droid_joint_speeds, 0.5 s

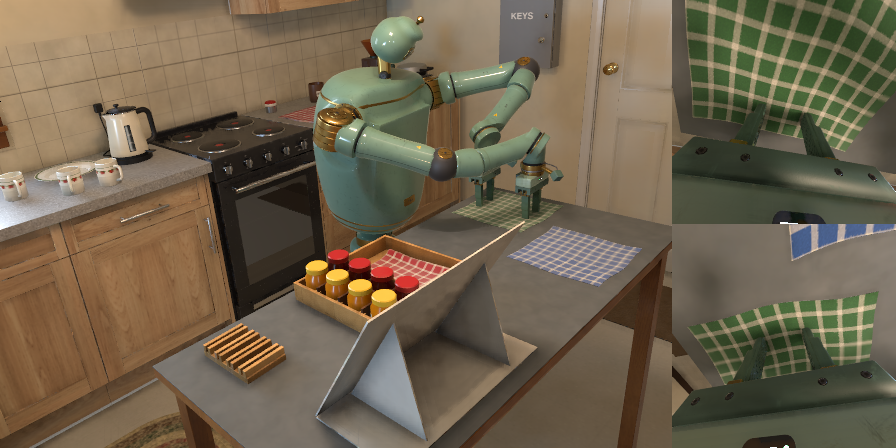R joints 78 -17 -73 52 98 -116 -73, 499 125 16, 0 0 -100, -8 -100 0, 50. L joints 114 34 -127 134 98 -72 115, 339 149 15, 1 0 -100, -7 -100 0, 50. Torso joints 295. Base. Camera 1128 -1397 716, -62 67 -40, 75 65 -9

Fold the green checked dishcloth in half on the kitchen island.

[-0.02, 0.00, -0.01, -0.01, -0.03, 0.03, -0.03, 0.54, -0.02, 0.00, -0.01, 0.00, -0.03, 0.01, 0.01, 0.54, -0.001, 0.000, 0.000, 0.000]
